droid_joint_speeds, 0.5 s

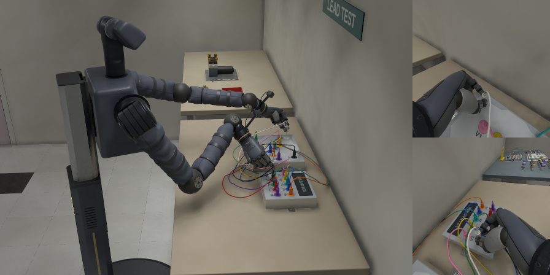R joints 29 -1 -30 93 -40 -112 128, 593 -174 100, 64 -10 -76, -23 -97 -6, 1, tips 14 35 124, 16 59 126, 6 44 66, -10 42 59, -21 41 53. L joints 66 15 -67 48 32 -40 94, 813 113 97, 38 -51 -77, -81 -59 0, 1, tips 13 -36 124, 16 -59 125, 6 -45 63, -10 -43 56, -22 -42 51. Torso joints 695. Base. Camera -181 -1650 1008, 29 85 -43, 94 -34 -2

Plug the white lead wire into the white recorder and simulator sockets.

[-0.05, 0.00, 0.00, -0.07, 0.00, 0.09, 0.08, 1.00, 0.000, -0.003, 0.002, 0.000, 0.000, 0.000, 0.000, 0.000, 0.000, 0.000, 0.000, 0.002, 0.000, 0.000, 0.000, -0.04, -0.05, 0.00, -0.12, -0.03, 0.09, -0.01, 1.00, -0.001, 0.008, 0.003, -0.002, -0.007, 0.003, 0.000, 0.002, 0.005, 0.000, 0.002, 0.004, 0.001, 0.001, 0.002, 0.000, 0.000, 0.000, 0.000]
